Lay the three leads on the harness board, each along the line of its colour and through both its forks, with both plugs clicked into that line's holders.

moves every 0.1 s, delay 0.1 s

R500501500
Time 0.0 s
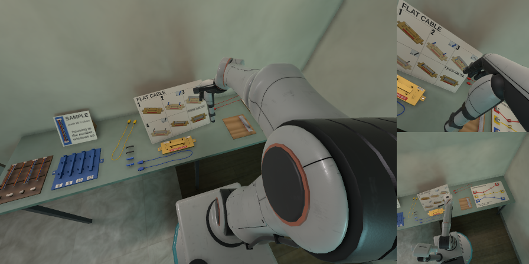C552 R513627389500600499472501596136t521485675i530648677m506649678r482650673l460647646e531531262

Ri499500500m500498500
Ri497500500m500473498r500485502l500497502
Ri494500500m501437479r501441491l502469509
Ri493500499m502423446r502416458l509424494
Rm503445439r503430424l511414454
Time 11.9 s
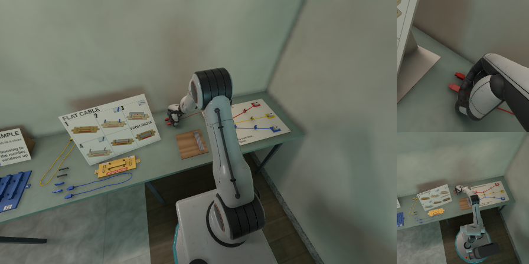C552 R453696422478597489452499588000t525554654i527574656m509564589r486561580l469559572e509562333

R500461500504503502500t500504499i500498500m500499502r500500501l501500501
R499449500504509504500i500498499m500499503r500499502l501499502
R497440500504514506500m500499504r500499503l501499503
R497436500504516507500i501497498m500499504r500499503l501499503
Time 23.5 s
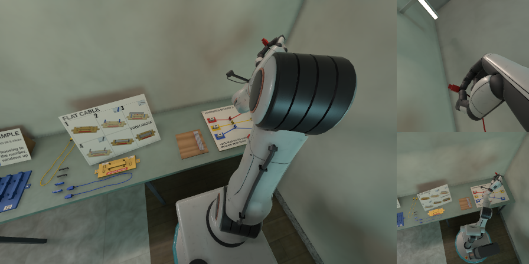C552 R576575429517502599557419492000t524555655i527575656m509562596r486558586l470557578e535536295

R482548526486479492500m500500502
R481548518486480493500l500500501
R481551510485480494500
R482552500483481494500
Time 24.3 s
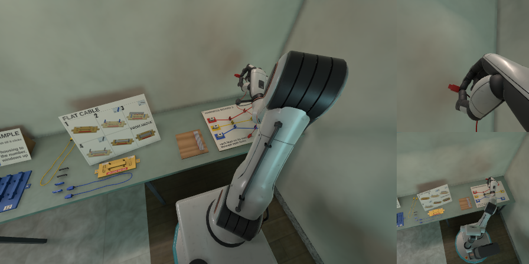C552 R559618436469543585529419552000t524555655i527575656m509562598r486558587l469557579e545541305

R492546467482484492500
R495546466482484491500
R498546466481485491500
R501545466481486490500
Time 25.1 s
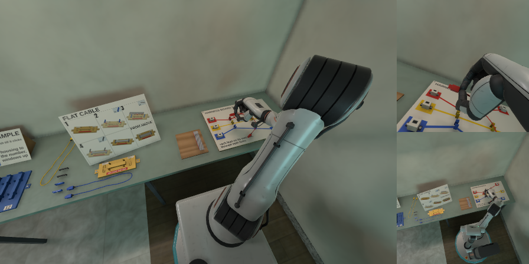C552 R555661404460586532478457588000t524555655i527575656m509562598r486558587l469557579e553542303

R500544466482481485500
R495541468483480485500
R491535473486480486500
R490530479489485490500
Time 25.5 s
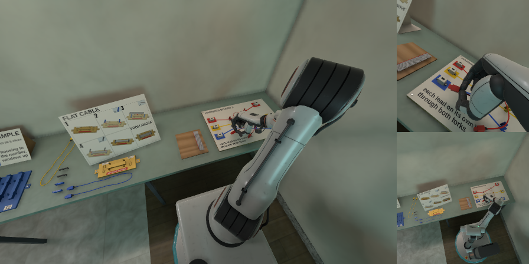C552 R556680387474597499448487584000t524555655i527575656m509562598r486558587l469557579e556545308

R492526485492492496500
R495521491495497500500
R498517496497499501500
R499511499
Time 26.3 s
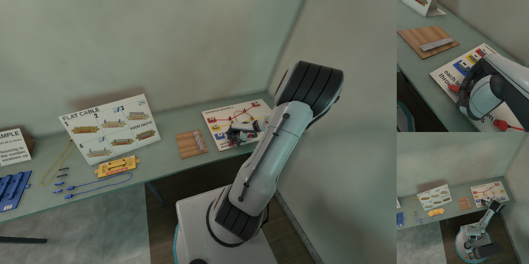C552 R553694378482597482435503576000t524555655i527575656m509562596r486559586l470557578e557551316

hold
hold
R499501500
Rm500501499
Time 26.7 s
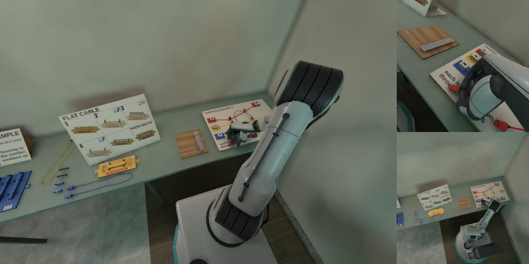C552 R553694378483597482435502576000t524555655i527575656m509562595r486559584l469558576e557550316

hold
hold
hold
hold
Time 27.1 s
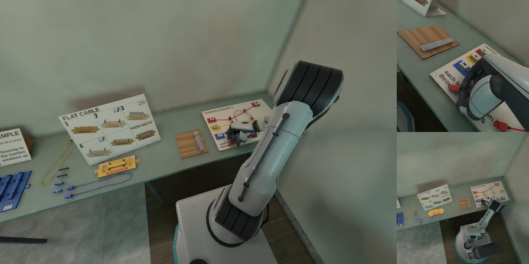C552 R553694379483597482435502576000t524555655i527575656m509563595r486559584l469558576e557550316

hold
hold
hold
hold
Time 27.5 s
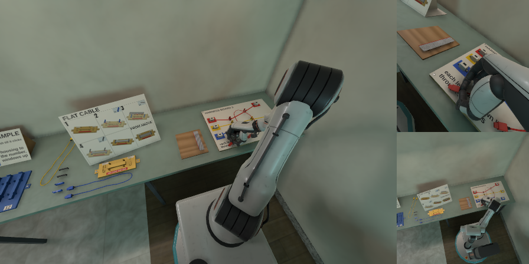C552 R553694379483597482435502576000t524555655i527575656m509563595r486559584l469558576e557550316

hold
Ri500497499
Rt500498499i499503500m500500503r500499502l501499502
Rt500490500i498513500m499501505r499501505l501498505
Rt500486502i498517500m499499509r499501506l500500505
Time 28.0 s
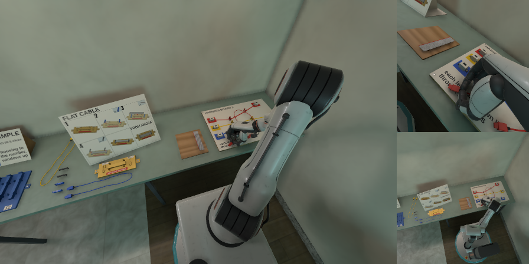C552 R553694379483597482435502576000t524554654i526576656m509563596r486559585l470557577e557550316

Rt500488501r499500505l500500504
Rt500494500m500499505r500500503l500500502
Rr500499502l500499502
Rm500500502l501499502
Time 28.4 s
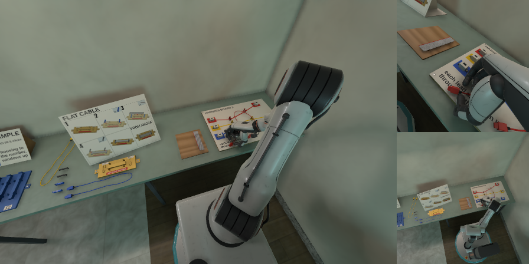C552 R553694379483597482435502576015t524541655i525592656m509562604r485559591l469556583e557550316

Rm500500501r500499501
Rr500499501
Rr500499501
Rr500499501
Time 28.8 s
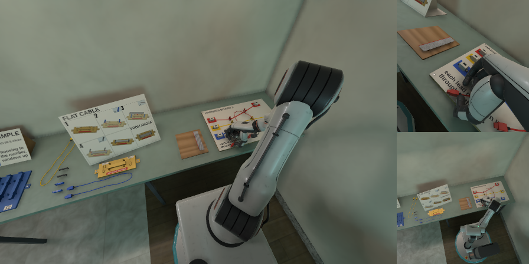C552 R553694379483597482435502576015t524540655i525592657m509562605r486558593l470555584e557550316

R500500500
R500497500
R500493500
R500488499
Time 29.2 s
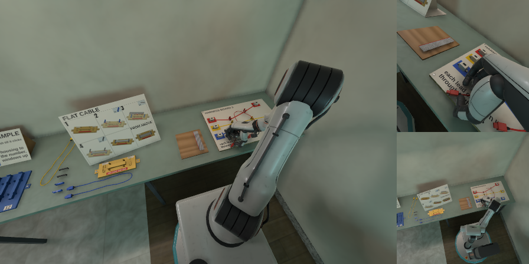C552 R553694379483597482435502576015t524540655i525592657m509562605r486557594l470556584e557550316

R503483499499501503500
R512479498494502511500
R521479497489502517500
R524487496486500517500
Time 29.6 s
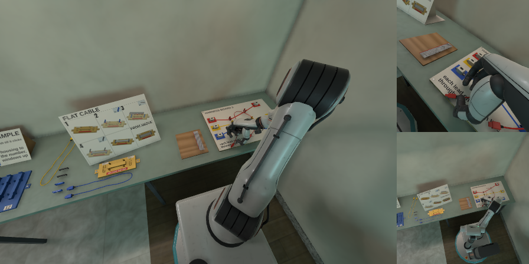C552 R555686378476595479436501577015t524540655i525592657m509562605r486557594l470556584e558549313

R520495496488498514500
R511499498493498508500
R503501499
R500501500499500500500
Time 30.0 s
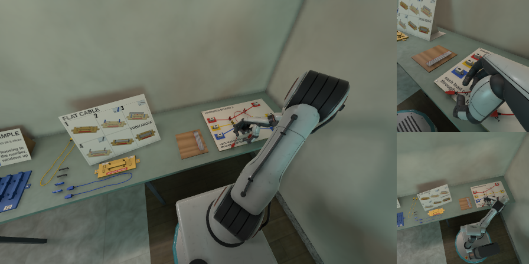C552 R562681376459584465435500576015t524540655i525592657m509562605r486557594l470556584e567558319

hold
hold
hold
hold
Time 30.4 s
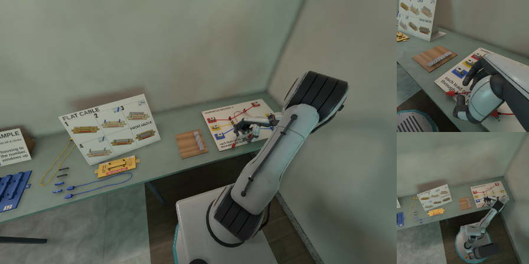C552 R562681376458584464435500576015t524540655i525592657m509562605r486557594l470556584e568558319

hold
hold
hold
hold
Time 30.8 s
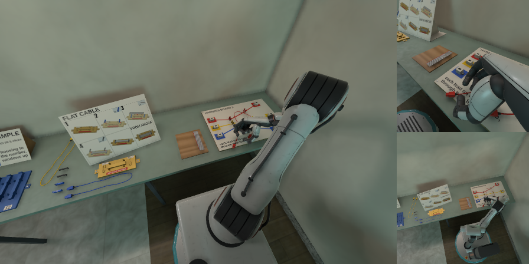C552 R562681376459584464435500576015t524540655i525592657m509562605r486557594l470556584e568558319

hold
hold
hold
hold
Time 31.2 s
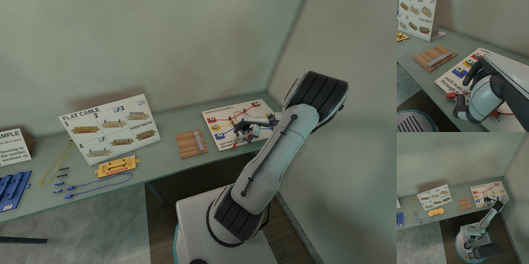C552 R562681376459584464435500576015t524540655i525592657m509562605r486557594l470556584e568558319

R492513495500489500500
R485524491500478499500
R482527489500474499500
R484522490501476500500
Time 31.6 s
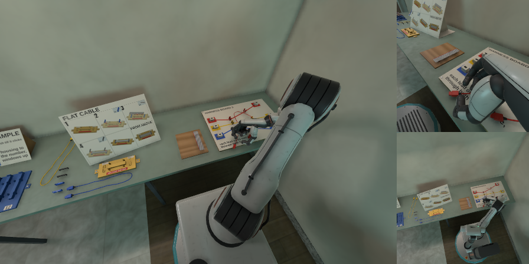C552 R559686374465584458424501565015t524540655i525592657m509562605r486557594l470556584e567562324

R489518494500485500500
R496513498499495500500
R500507499
hold
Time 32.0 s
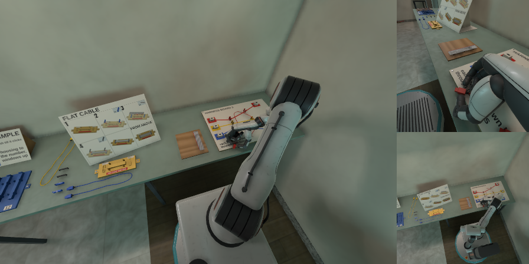C552 R555694371476584451411501545015t524540655i525592657m509562605r486557594l470556584e566568331

hold
R500501499500500500500
hold
R500502500
R499503500
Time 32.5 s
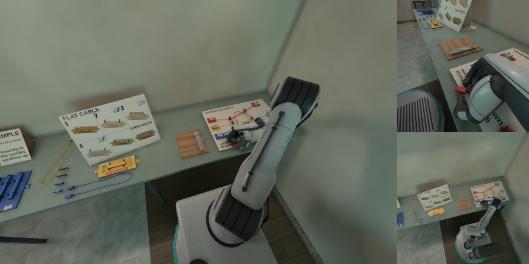C552 R555694371476584451411501545015t524540655i525592657m509562605r486557594l470556584e566569331

R499505500
R500505499
R500500499i499501501
Ri499502502
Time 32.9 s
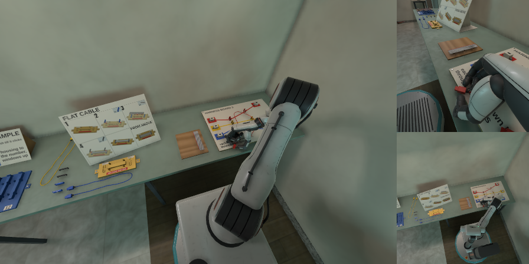C552 R555695371475584451411500545015t524540655i525592655m509562605r486557594l470556584e566569331

hold
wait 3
R500500499t500505500i500496501
Ri500495500
Ri500495500
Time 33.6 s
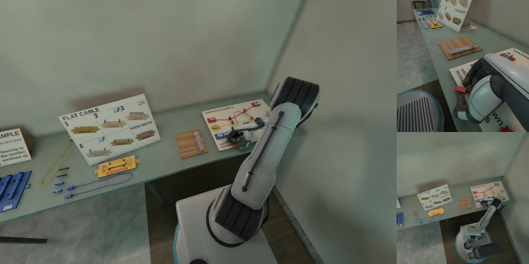C552 R555695371475584451411500545014t524541655i524592657m509562605r486557594l470556584e566569331

Rt500502500i501494500
R500500500t500502500i501494500
Rt500502500i501494500
Rt500503500i500494500
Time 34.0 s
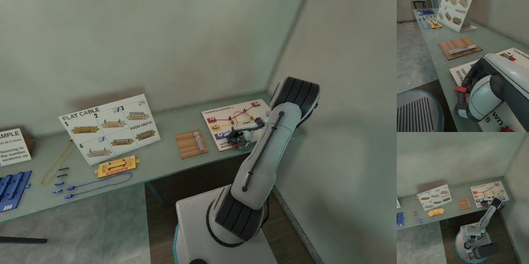C552 R555694371476584451411501545006t524546655i525585657m509562605r486557594l470556584e566569331

Rt500504500i500494500
Rt500500499i500498498
R500500501t501503497i501495496m500500498r500500498l500500498
R502500504t501507496i502492495m500499495r500500496l501500496
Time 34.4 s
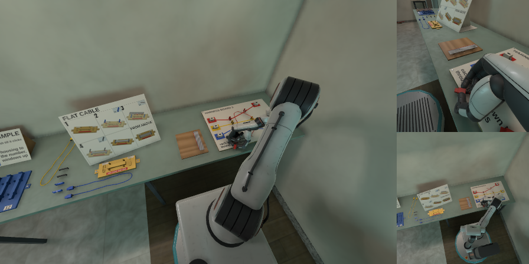C552 R555694371476584451411501545003t524548655i525581658m509562605r486557594l470556584e566569331

R504500508t501509496r500500496l501501496
R505500510t501509497i502492496m500500495r500500496l501501496
R505501511m500500495r500500496l501501496
R505502510i501491496r500501496
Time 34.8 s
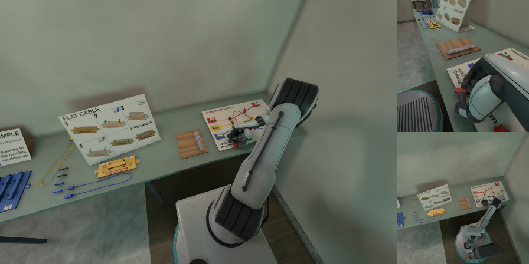C552 R557694374476584451411501545001t525548654i526580656m509561600r486557589l470556580e567570332

R503504506m500500496r500501496l500501497
R501506502m500500496r500501496l500501497
hold
Rm500501496r500501496l500501497
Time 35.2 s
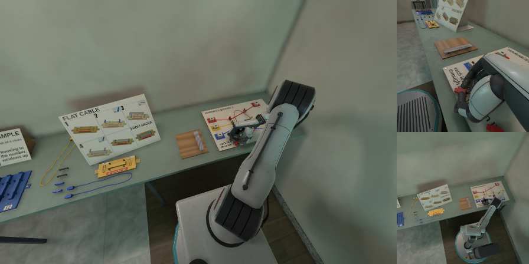C552 R558695377476584451411500545001t526548654i526580656m509561594r486558584l470558576e567573334

hold
hold
Rt500515494i503486492m500501500r499502500
Rt501523489i504478487l501500501
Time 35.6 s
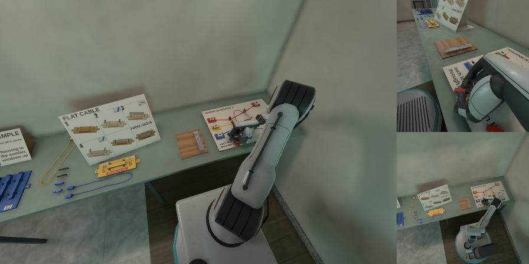C552 R558695377476584451411500545002t526548654i526580656m509562590r486559580l469559573e567573334

R500504499t502525487i505476485m500501500r499502500l500501500
Rm500501499r500501499
hold
Rt502526487
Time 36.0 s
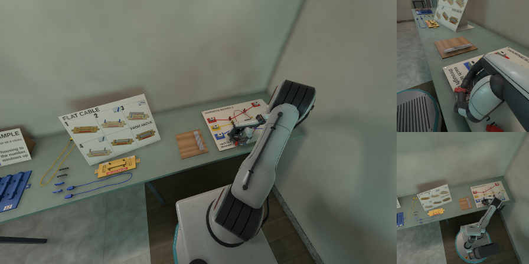C552 R558695377476584451411500545002t526549654i526580656m509563590r485561581l469560573e567573334

Rm500500499r500501499
hold
R500503500500500500500
R498494503503499501500
R494485507508498502500
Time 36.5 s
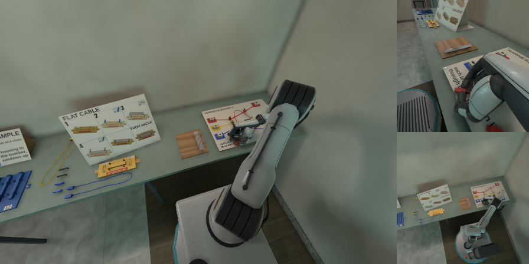C552 R558694378476585453410499544002t525549654i526580657m509564589r486561580l469560573e567572333

R487480514517495504500
R482482521526492505500
R479485525530490505500
R478487526531491504500
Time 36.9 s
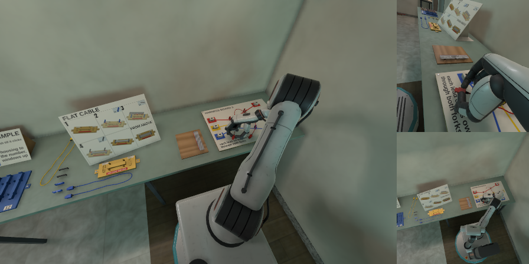C552 R552687386474594477407483533002t525549654i526581657m509564589r486561580l469560573e564565330

R478488526531491502500
R478488526531491501500
R477489527531492500500
R477490527531492499500
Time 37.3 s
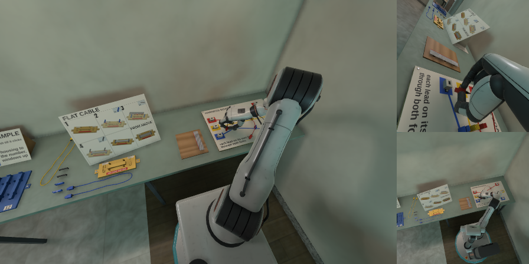C552 R541681402473593523405471505002t525549654i526581657m509564589r486561580l469560573e557558325

R477490527530492497500
R477490528530492495500t502525487i506475484l501500499
R477491528529493494500
R477492528529493493500
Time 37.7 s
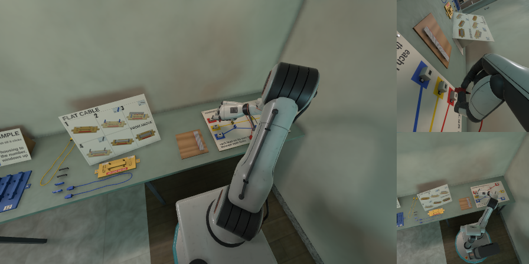C552 R532676415474579555404479484002t525549654i526580657m509564589r486561580l469560572e553555324

R479495526526493493500
R482499523522494493500
R488507515515497495500
R494513506508499498500
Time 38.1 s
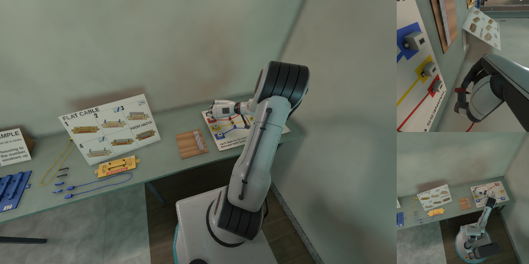C552 R524673427475558577404498471002t525549654i526580657m509564589r486561579l469560572e549555326

R497510502503499499500
R499504500
hold
hold
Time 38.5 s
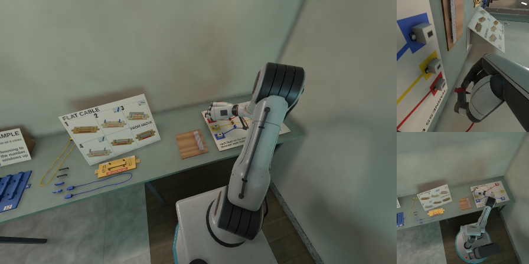C552 R523676428475555580405500470002t525549654i526580657m509564589r486561579l469560572e549557328

hold
hold
hold
hold
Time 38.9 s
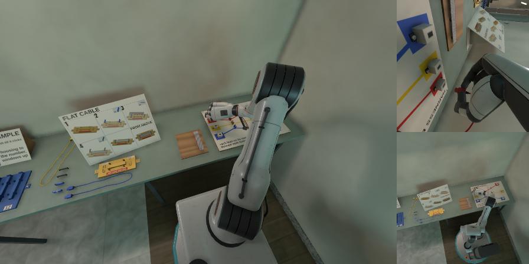C552 R523676428475555580405500470002t525549654i526580657m509564589r486561579l469560572e549557328

R499506500500500502500
R498512500501499503500
R498514500501498504500
R498513499501498504500
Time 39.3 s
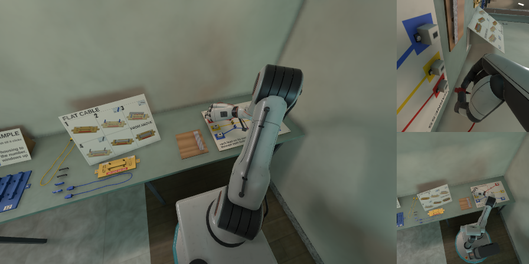C552 R522679428473554580405497469002t525549654i526580657m509564589r486561579l469560572e550559330

R499513499
R500512499
R500507500
hold
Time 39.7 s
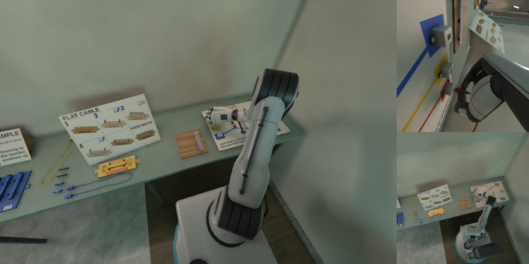C552 R522684428470553580406495468002t525549654i526580657m509564589r486561579l469560572e552564334

hold
hold
R500502499t502525487i506474483
R500503499
R500504499
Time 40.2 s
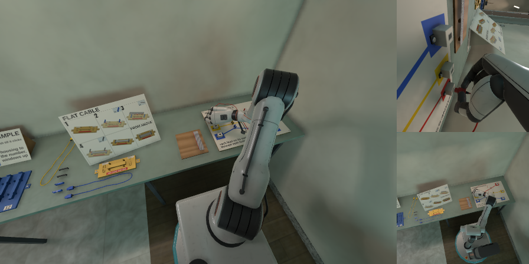C552 R522684428470553580405495468002t525549654i526580657m509564589r486561579l469560572e552564334

hold
R500503500
R500504500
R500505500
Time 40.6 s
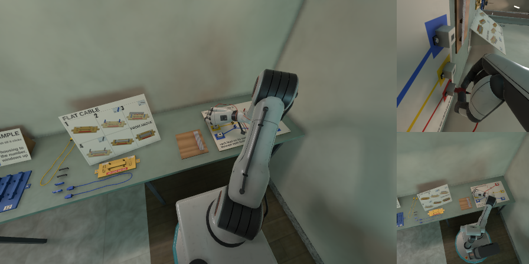C552 R522685428470553580405495468002t525549654i526580657m509564589r486561579l469560572e552565335

R500505499
R500505500
R500505500
hold
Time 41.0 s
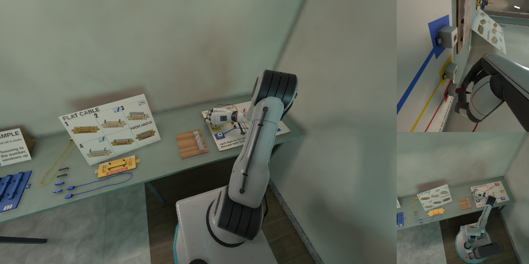C552 R522686428470553580406495468001t524549654i526581657m509564589r486561579l469560572e552565335

hold
hold
R501504500499497502500
R502504500499495504500
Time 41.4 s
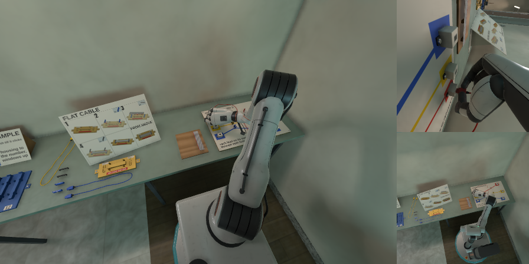C552 R522686428469553579406495467001t524549654i526581657m509564589r486561579l469560572e552565335

R501505500499501504500
R500506500499508503500
R500506500499503501500
R501505500500495501500
